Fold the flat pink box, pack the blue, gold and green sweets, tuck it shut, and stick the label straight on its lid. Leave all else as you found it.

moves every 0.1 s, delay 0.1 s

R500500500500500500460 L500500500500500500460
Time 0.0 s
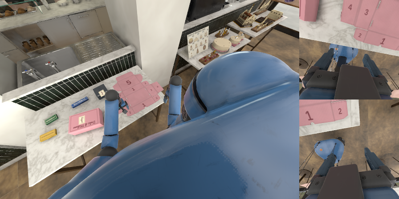C560 R537688357500600500581500559094e532655282 L440685326500600500581500559094e443647249 E464560

R490500503502500500460 L488500493500500500460
R476500507506500501460 L470501483501500499460
R466500508505500502500 L458503477501500498460
R463499507502500502460 L455503475501500499460
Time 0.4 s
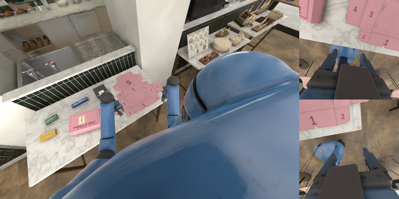C560 R530689359499600505581497559079e531655280 L431685321501600501581499559064e441649246 E464560

R464500507500500502460 L455503476501500499468
R465501508499500503468 L456503477
R466501508498500502500 L457503477500500499500
R466500507496500502500 L457502477
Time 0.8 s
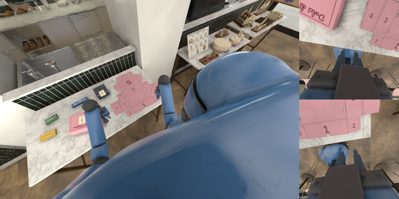C560 R514689363496600505581500559025e531655284 L412687311503600502581496559025e437651238 E464560

R465500507496500502500 L457502476501500500500
R465500507497499502500 L457503476501500499500
R465500506497499501500 L456503476
R465500506496500500500 L456502476501500499500
